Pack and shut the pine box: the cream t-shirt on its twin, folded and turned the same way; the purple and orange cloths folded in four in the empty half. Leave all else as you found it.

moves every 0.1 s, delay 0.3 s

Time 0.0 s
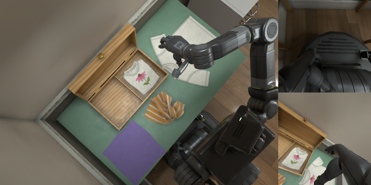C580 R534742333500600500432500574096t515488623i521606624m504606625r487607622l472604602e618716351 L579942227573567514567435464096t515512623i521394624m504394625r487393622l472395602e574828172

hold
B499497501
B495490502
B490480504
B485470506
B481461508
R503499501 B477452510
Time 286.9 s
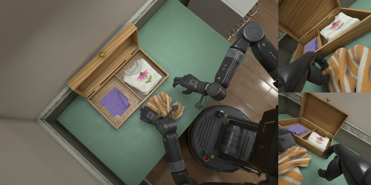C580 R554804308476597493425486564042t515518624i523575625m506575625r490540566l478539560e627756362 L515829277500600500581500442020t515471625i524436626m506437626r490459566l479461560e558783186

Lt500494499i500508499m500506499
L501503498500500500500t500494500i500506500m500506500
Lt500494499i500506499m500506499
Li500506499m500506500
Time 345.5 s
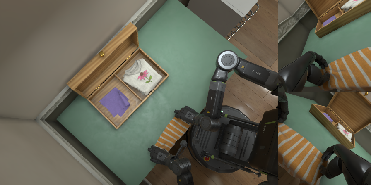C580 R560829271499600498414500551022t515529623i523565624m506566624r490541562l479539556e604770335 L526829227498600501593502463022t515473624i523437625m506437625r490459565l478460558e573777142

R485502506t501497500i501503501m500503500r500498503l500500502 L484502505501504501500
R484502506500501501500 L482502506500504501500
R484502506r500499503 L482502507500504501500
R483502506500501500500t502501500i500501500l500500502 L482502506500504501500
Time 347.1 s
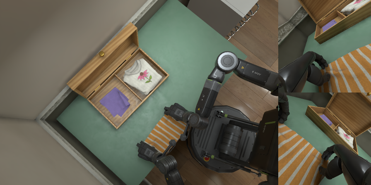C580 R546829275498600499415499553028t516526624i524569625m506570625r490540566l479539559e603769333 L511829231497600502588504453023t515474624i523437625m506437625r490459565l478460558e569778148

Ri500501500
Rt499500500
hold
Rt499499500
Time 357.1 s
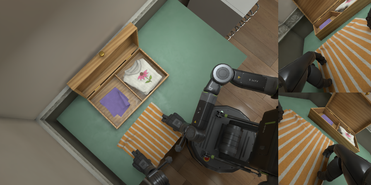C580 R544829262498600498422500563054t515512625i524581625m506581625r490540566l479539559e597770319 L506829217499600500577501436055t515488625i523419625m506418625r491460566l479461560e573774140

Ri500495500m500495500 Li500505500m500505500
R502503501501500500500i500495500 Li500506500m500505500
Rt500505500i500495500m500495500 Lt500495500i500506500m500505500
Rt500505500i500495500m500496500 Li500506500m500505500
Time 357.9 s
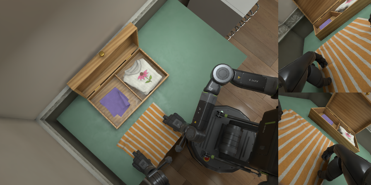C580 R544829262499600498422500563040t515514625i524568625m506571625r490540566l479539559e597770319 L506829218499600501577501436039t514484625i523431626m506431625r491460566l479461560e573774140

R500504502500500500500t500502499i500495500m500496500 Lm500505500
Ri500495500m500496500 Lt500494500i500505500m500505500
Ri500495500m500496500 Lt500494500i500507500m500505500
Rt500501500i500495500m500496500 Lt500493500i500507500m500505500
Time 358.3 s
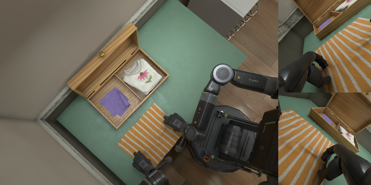C580 R544829262499600498422500563033t515516625i524562625m506565625r490540566l479539559e597770319 L506829218499600501577501436026t515478625i524437626m506438625r491460566l479461560e573774140

Ri500495500m500496500 Lt500492500i500507500m500505500
Ri500501500m500496500 Lt500493500i500508499m500505500
Rm500496500 Lt500493500i500508499m500505500
Rm500496500 Lt500492499i500507498m500505500
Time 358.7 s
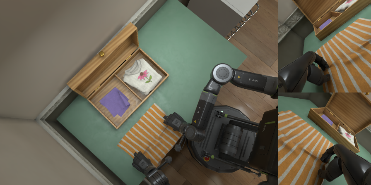C580 R543829263498600498422500563026t515517624i524556625m506560625r490540566l479539559e597770319 L506829218499600501577501436013t515472625i524444626m506444625r491460566l479461560e573774140

R503503500i500501500m500496500 Lt500492500m500505500
Rm500496500 Lt500492499m500505499
Rm500496500 Lt500495499m500501499
Rm500496500 Lt501481494i498505498m499508496r500499499l500500499
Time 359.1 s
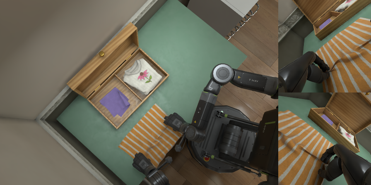C580 R544829262498600498422500563023t515518624i524557625m506555625r490540566l479539559e597770319 L506829217500600500577500436000t515467625i524454624m506450626r491460566l479461560e573774140

Rm500496500 Lt503468487i495511495m498514492r500500497l500500497
Rm500496500 Lt505459480i494516492m498518489
Rm500496500 Lt505459479i493514492r500500497l501500497
Rt500510499i499498499m500498499 Lt506460480r500500497l501499497
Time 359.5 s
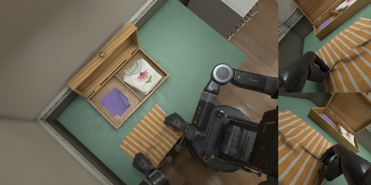C580 R544829262499600498422500563020t515519624i524557625m506551625r490540566l479539559e597770319 L506829217500600500577500436000t515467626i525455624m506452625r491460565l479461558e573774140

Rt502524495i498491497m499493496r500500498l500500498 Li494515492
Rt503536489i497485494m498488492r500500497 Lr499500497l500500498
Rt503534487i497485494m498486492r500500497l501500497 Li494516492r499500497l500500498
Ri498488495m498487493r500500497 Ll500500498
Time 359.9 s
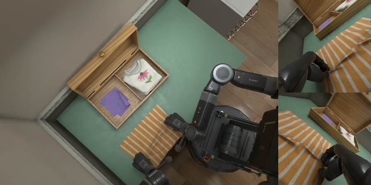C580 R544829262499600498422500563009t515527623i523554624m506546623r490540565l479539559e597770319 L506829218500600500577500436000t512465625i523454624m506452625r491460561l480460555e573774141

Rt502527489i498487495m498486493r500500497l501501498 Lr500499498l500499498
Rt502528488i498486494m498486492r500500497l500500498
Rt502529487i496486495r500500497l500500498 Lr500499499l500499499
Rt503530486i497484493l500500498 Lr500499499l500499499
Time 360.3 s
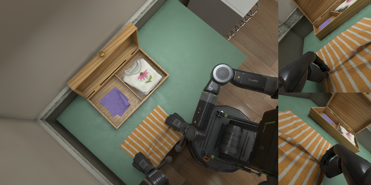C580 R544829262499600498422500563000t517535622i523548623m506544623r490540561l479540556e597770319 L506829218500600500577500436000t511466625i523456624m506452625r490460558l479460552e573774141

R501502501r500501497l500501498
Rt503531486i497483492l500501498 Lr500499499
Lr500499499
Rr499501499l500501499 Lr499498499
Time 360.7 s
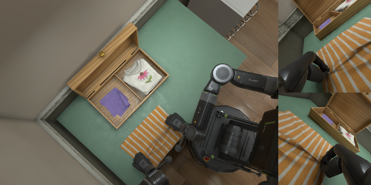C580 R544829262499600498422500563000t517535623i521548624m506542623r490540558l479540553e597770319 L506829218500600500577500436000t510466625i523456623m506452625r490459557l478459551e573774141

Rt502532485l500501499
Rr500501499
Rr500502499
hold
R501502500 L501502499
R501501500
hold
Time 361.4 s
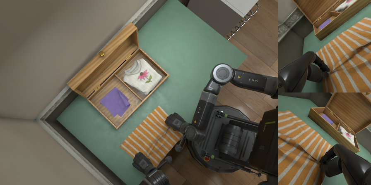C580 R544829262499600498422500563000t517535623i524547625m506542623r490543556l478542551e597770319 L506829218500600500577500436000t510466625i523456623m506452625r490457556l478459551e573774141

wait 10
R503495499 L503495498
R505488496499499500500 L505489496500501500500
R507482494499498501500 L507482495
R510481492499498502500e498489500 L510480495500501500500
R514484490499498501500 L514483492
R517487487498498500500 L517487487499501499500
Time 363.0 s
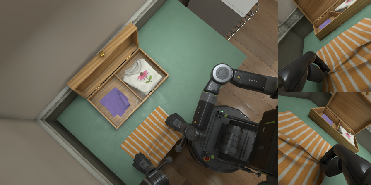C580 R545827261499600497422501562000t518536623i524548625m506542623r490543556l478542551e597769319 L507827217500600500576500435000t510466625i523456623m506452625r490457556l478459551e574773139

R519489484 L519489484e513488484
R519490484498498500500 L519490485499500499500
R513493490 L513493491
hold
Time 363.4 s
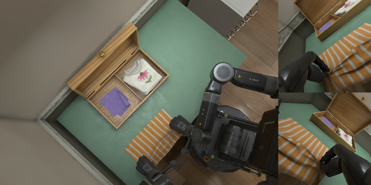C580 R550821256498600496420501560000t517536623i524548625m506542623r490543556l478542551e596766318 L513821213501600499576499435000t510466625i523456623m506452625r490457556l478459551e578769133

R501500501 L501498501
R500500501
hold
hold
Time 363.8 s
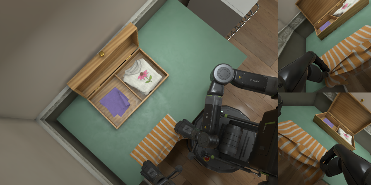C580 R554819253498600494419502559000t517536623i524548625m506542623r490543556l478542551e596766318 L517819209501600499576498435000t510466625i523456623m506452625r490457556l478459551e581767131

hold
hold
R509495494499499500500 L509495494499500499500
R517491487 L517491487
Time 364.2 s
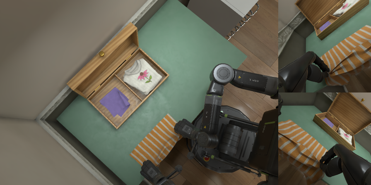C580 R554819253498600494419502559000t517536623i524548625m506542623r490543556l478542551e596766318 L517819209501600499576498435000t510466625i523456623m506452625r490457556l478459551e581767131

R522491482498498500500 L521491482499500499500
R521494482498497499500 L522495482499500499500
R520499483498497499500e497501490 L521498483
R519501484498497499500 L520500484499500499500
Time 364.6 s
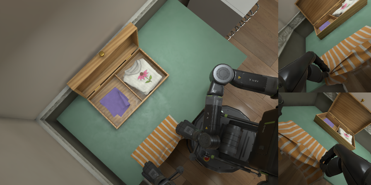C580 R558817250498600493418502558000t517536623i524548625m506542623r490543556l478542551e595766316 L521817206502600498576497435000t510466625i523456623m506452625r490457556l478459551e585765126

R519502485498497500500 L519502485499500498500
R518501486497497500500 L518502486
R517501487498497500500 L516501487499500499500
R515501489498498499500 L514500489499500499500
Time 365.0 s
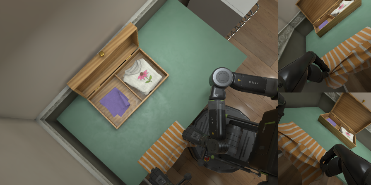C580 R566817242500600490416505554000t517536623i524548625m506542623r490543556l478542551e595767312 L529817199503600497576495435000t510466625i523456623m506452625r490457556l478459551e593762121

R509501493 L509500494
R504500498 L504500498
hold
hold
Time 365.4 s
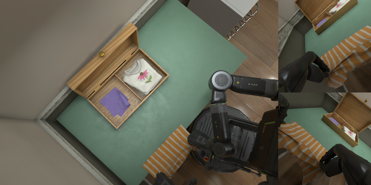C580 R572817237501599488414507551000t517536623i524548625m506542623r490543556l478542551e595769309 L535817194505600496576494435000t510466625i523456623m506452625r490457556l478459551e598759118

hold
hold
hold
hold
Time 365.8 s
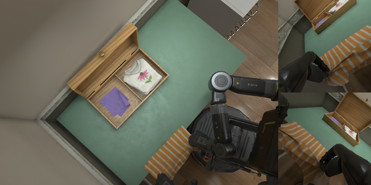C580 R572817237501599487414507551000t517536623i524548625m506542623r490543556l478542551e595769309 L535818194505600496576493435000t510466625i523456623m506452625r490457556l478459551e598759118

hold
hold
hold
hold
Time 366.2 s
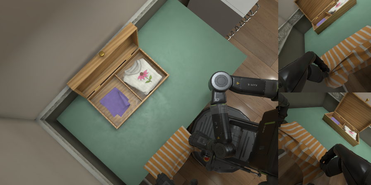C580 R572817237501599487414507551000t517536623i524548625m506542623r490543556l478542551e595769309 L535818194505600496576493435000t510466625i523456623m506452625r490457556l478459551e598759118

hold
hold
hold
hold
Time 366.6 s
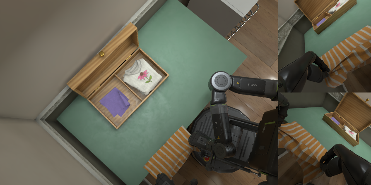C580 R572817237501599487414507551000t517536623i524548625m506542623r490543556l478542551e595769309 L535817194505600496576493435000t510466625i523456623m506452625r490457556l478459551e598759118

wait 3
R505500497499499500500 L505499496499500500500
R509501494 L509500493499500499500
R513501491499498500500 L513501490499500499500
R514501490499498499500 L514502489499500499500
R514502490498498499500 L513502489498500499500
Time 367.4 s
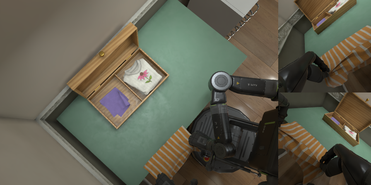C580 R573818236501599487414508551000t517536623i524548625m506542623r490543556l478542551e595770309 L536818193505600495576493435000t510466625i523456623m506452625r490457556l478459551e599758117

R512502491498499499500e499501493 L511501491
R508501495e499499495 L507500495499500499500
hold
L501499501
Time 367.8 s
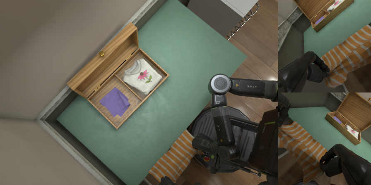C580 R578819232502599485413510548000t517536623i524548625m506542624r490543556l478542551e594772306 L541819188507600493576490435000t510465625i523456623m506452625r490457556l478459551e604756115

hold
hold
hold
hold
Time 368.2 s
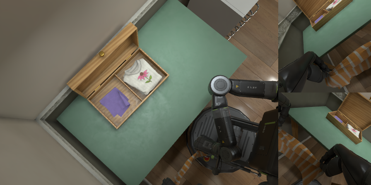C580 R580819231503599484413510548000t517536623i524548625m506542624r490543556l478542551e594771305 L542819187508599493576490435000t510465625i523456623m506452625r490457556l478459551e605755115

L500499501
hold
hold
hold
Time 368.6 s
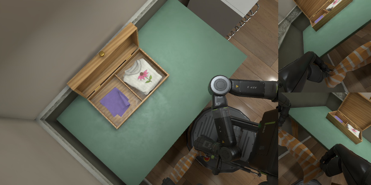C580 R580819231503599484413510548000t517536623i524548625m506542624r490543556l478542551e594771305 L542819187508599493576490435000t510465625i523456623m506452625r490457556l478459551e604756115

hold
hold
hold
hold
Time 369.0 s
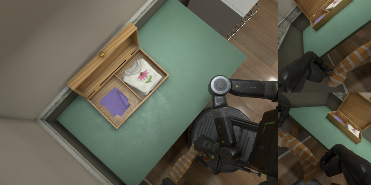C580 R580819231503599484413510548000t517536623i524548625m506542624r490543556l478542551e594771305 L542819187508599493576490435000t510465625i523456623m506452625r490457556l478459551e604756115

R497501504 L496500504
R493503508 L492502508
R489505511500501499500 L489504510
R489505511 L489505511
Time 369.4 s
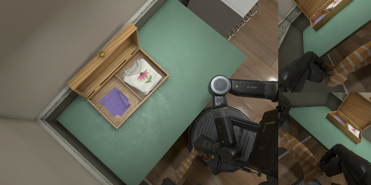C580 R580819231503599484413510548000t517536623i524548625m506542624r490543556l478542551e594771306 L542819187508599493576490435000t510465625i523456623m506452625r490457556l478459551e604756115

R489505512501501500500 L489505511
R489504512501501500500 L489505512
R488504512 L488504512
R487504513500502500500 L487504512
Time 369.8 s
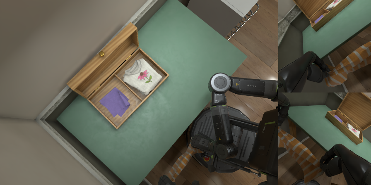C580 R575821235504599485414511549000t517537623i524548625m506542624r490543556l478542551e595772310 L537821191508599493576489435000t510465625i523456623m506452625r490457556l478459551e598760118

R487505513 L487504513
R487504514500501500500 L487504513
R487504514500501499500 L486503514499500500500e483506513
R486504514499501499500 L485503514499500499500
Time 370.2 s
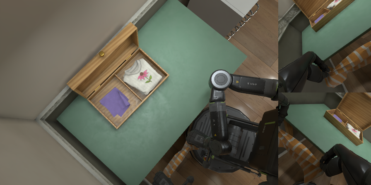C580 R570823240504599485415511551000t517537623i524548625m506542624r490543556l478542551e596772314 L532823196508599493576489435000t510465625i523456623m506452625r490457556l478459551e592763122

R485503514499501499500 L485502515
R485502515e502497509 L486502515
R485500515500501499500e501495508 L485500515499500500500
R485499515500502499500e501496507 L485499515
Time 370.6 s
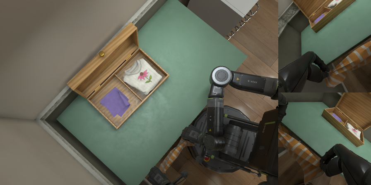C580 R564825245505599485415512552000t518537623i524548625m506542624r490543556l478542551e597773318 L525825201509599492575488436000t510465625i523456623m506452625r490457556l478459551e585766127

R484499516500502499500e502498506 L484499515499500499500
R484499516500502499500e502498506 L484499515499500499500
R484499516500502498500e502498505 L484499516
R484500515e501498505 L484499516499500500500
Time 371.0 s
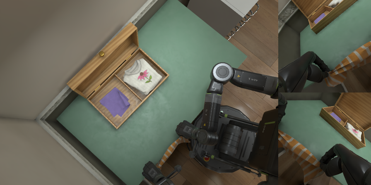C580 R557826251506599485417513554000t518537623i524548625m506542624r490543556l478542551e598771321 L519826207510599491575487436000t510465625i523456623m506452625r490457556l478459551e578769133

R484499515500501499500 L484499515499500499500
R484499515500502499500 L484499515
R484498516500502499500 L484498516499500500500
R485499516500502499500 L485498516499500500500
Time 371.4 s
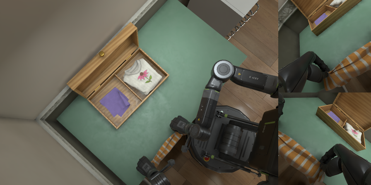C580 R550826257508598485418515555000t518537623i524548625m506542624r490543556l478542551e599770324 L512826213511599490575485436000t510465625i523456623m506452625r490457556l478459551e572771141

R485499516499502499500 L485499516499500499500
R485499515499502499500 L485499515
R485499515500501499500 L485499515499500500500
R485499514500501499500 L485498514499500500500
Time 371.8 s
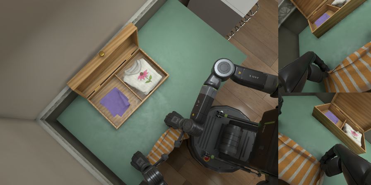C580 R543826263510598484420517558000t518537623i524548625m506542624r490543556l478542551e599770325 L505826219513599489575483436000t510465625i523456623m506452625r490457556l478459551e566773149

R485498514500501499500 L485498514499500500500
R486499514500502499500e498495498 L486498514499500500500
R486499513500502499500 L486498514499500500500e490496524
R487499513 L487499513499500499500
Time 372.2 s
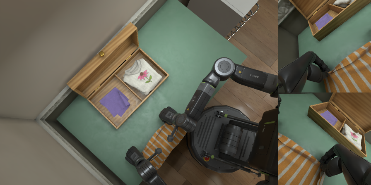C580 R537826269511598484422519559000t518537623i524548625m506542624r490543556l478542551e599770325 L499826224514598488575481436000t510465625i523456623m506452625r490457556l478459551e562773158

R488498513500501499500 L487498513
R488499513500501499500 L488499512
R488498512500501499500 L488498512499500500500
R489499511500501499500 L489499511
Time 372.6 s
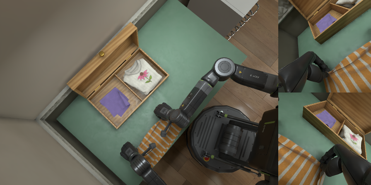C580 R531826274513598484423520560000t518537623i524548625m506542624r490543556l478542551e599768324 L492826229516598487574479436000t510465625i523456623m506452625r490457556l478459551e559772167

R489499511499501499500 L490498511499500500500
R491499510 L490498510
R495499506500501500500
L499499503500500500500
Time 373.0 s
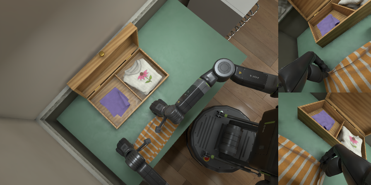C580 R525826278514598484424522562000t518537623i524548625m506542624r490543556l478542551e598768323 L487827234516598486574478436000t510465625i523456623m506452625r490457556l478459551e556772176

R501498501
hold
hold
hold
